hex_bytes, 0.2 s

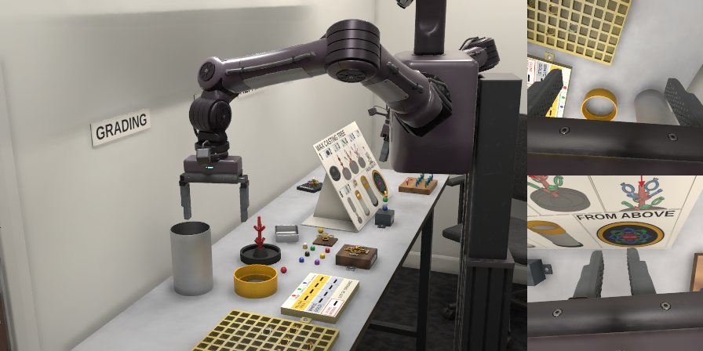R 407 540 2115, -27 96 -6, 39 17 91, 25. L -109 423 1218, 0 100 0, -98 0 20, 110. Base. Camera 696, -1 27 96, 100 2 0

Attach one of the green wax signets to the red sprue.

6EDAB48506F06DC823C697FC8027FF800800800000800800800
